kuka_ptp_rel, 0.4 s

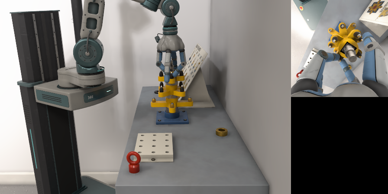R joints 14 -56 4 115 0 60 20, 463 178 216, 1 1 -100, 93 37 1, 6, tips 0 -12 155, 97 0 156, 0 13 155, -98 0 156. Torso joints 574. Base. Camera 1112 -840 482, -59 76 -29, 80 60 -4

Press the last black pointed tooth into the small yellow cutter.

PTP_REL {A1 -0.15, A2 0.13, A3 -1.50, A4 -0.96, A5 0.03, A6 2.36, A7 -0.01}
GRIP(11.0)
SET_thumb({thumb_x 0.0, thumb_y -20.9, thumb_z 10.4})
SET_middle({middle_x 0.0, middle_y 29.5, middle_z 17.0})
